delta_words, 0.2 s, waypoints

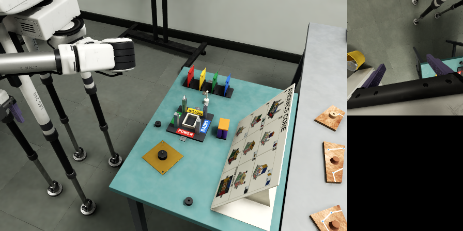R -467 580 481, 0 100 0, 36 0 93, 110. Base. Camera 884, 0 73 69, 100 1 0

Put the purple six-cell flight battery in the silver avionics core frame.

R right 15 away 5 close 23 B500499500
